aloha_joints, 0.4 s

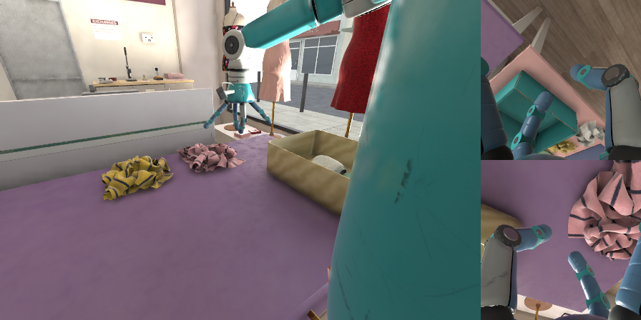R joints 65 85 -83 74 105 -71 42, 448 -586 942, 0 2 -100, 74 -68 -1, 28, tips 0 -21 123, 96 0 108, 0 20 123, -96 0 108. L joints 68 77 -38 144 111 -101 65, 267 266 1102, 1 1 -100, -94 33 -1, 30, tips 0 22 123, 95 0 110, 0 -21 123, -93 0 111. Torso joints 489. Base. Head -58 25. Camera 125 -78 1116, 48 -77 -42, -85 -53 0
[1.183, 1.348, -0.663, 2.510, 1.939, -1.762, 1.135, 0.24, 0.000, 0.022, 0.123, 0.095, 0.000, 0.110, 0.000, -0.021, 0.123, -0.093, 0.000, 0.111, 1.136, 1.487, -1.440, 1.284, 1.826, -1.237, 0.737, 0.22, 0.000, -0.021, 0.123, 0.096, 0.000, 0.108, 0.000, 0.020, 0.123, -0.096, 0.000, 0.108, 0.489, 0.000, 0.000, 0.000, -1.012, 0.436]

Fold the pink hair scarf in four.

[1.182, 1.349, -0.663, 2.510, 1.939, -1.762, 1.134, 0.24, 0.000, 0.022, 0.123, 0.097, 0.000, 0.108, 0.000, -0.021, 0.123, -0.096, 0.000, 0.108, 1.125, 1.451, -1.444, 1.216, 1.828, -1.233, 0.989, 0.22, 0.000, -0.021, 0.123, 0.097, 0.000, 0.109, 0.000, 0.021, 0.123, -0.097, 0.000, 0.108, 0.489, 0.000, 0.000, 0.000, -1.010, 0.437]
